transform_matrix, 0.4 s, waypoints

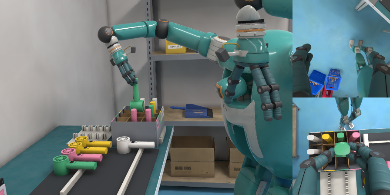R 397 -377 266, -41 26 -88, 50 87 2, 22, tips 0 -19 146, 12 22 147, -12 18 146. L 360 357 316, 0 0 -100, 0 -100 0, 126, tips 0 75 145, 12 -74 147, -12 -74 147. Base. Camera 785 900 497, -32 -92 -23, -94 34 -5
right matrix: -0.764 0.500 -0.408 0.397 0.428 0.866 0.259 -0.377 0.483 0.023 -0.875 0.266; gripper: 0.022; thumb: 0.000 -0.019 0.146; index: 0.012 0.022 0.147; middle: -0.012 0.018 0.146
left matrix: 1.000 0.000 0.000 0.360 0.000 -1.000 -0.002 0.357 0.000 0.002 -1.000 0.316; gripper: 0.126; thumb: 0.000 0.075 0.145; index: 0.012 -0.074 0.147; middle: -0.012 -0.074 0.147
base: 0.000 0.000 0.000

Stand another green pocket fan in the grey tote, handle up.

right matrix: -0.763 0.504 -0.405 0.396 0.432 0.863 0.262 -0.377 0.482 0.025 -0.876 0.243; gripper: 0.007; thumb: 0.000 -0.006 0.141; index: 0.012 0.006 0.141; middle: -0.012 0.009 0.143
left matrix: 1.000 0.000 0.001 0.359 0.000 -1.000 -0.002 0.357 0.001 0.002 -1.000 0.316
